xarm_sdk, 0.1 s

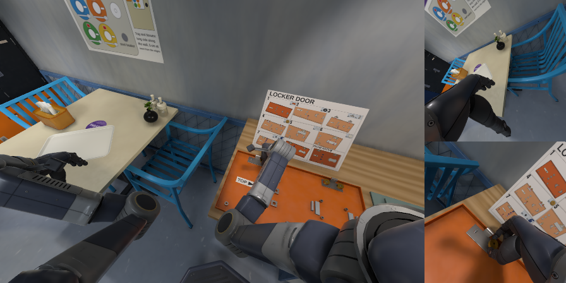R 528 -348 31, 0 0 -100, 93 -37 0, 9, tips 16 30 124, 16 63 125, 7 45 63, -10 43 55, -22 41 51. L 449 351 222, 0 0 -100, -100 0 0, 96, tips 15 12 123, 21 -106 124, 4 -106 125, -13 -107 122, -28 -104 102. Base. Camera 112 -15 667, 67 -13 -73, -19 -98 0
right.set_servo_cartesian([527.6, -348.3, 31.5, 180.0, 0.0, 68.3])
right.set_gripper_position(83)
right.move_thumb(15.7, 29.7, 124.2)
right.move_index(15.9, 62.7, 125.3)
right.move_middle(6.9, 45.4, 62.9)
right.move_ring(-10.1, 43.3, 55.4)
right.move_little(-21.8, 41.4, 50.7)
left.set_servo_cartesian([448.8, 350.8, 222.2, 179.9, 0.1, -90.0])
left.set_gripper_position(850)
left.move_thumb(15.0, 12.0, 123.1)
left.move_index(21.1, -105.7, 124.2)
left.move_middle(4.0, -106.2, 125.3)
left.move_ring(-12.6, -106.9, 121.5)
left.move_little(-28.2, -104.4, 102.2)
base.move(0.0, 0.0, 0.0)

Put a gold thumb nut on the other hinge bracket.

right.set_servo_cartesian([527.5, -348.0, 28.9, 180.0, 0.0, 68.3])
right.set_gripper_position(0)
right.move_thumb(17.2, 44.4, 120.2)
right.move_index(17.1, 50.1, 120.9)
right.move_middle(6.9, 44.6, 63.6)
right.move_ring(-10.2, 43.6, 55.2)
right.move_little(-21.4, 41.3, 50.7)
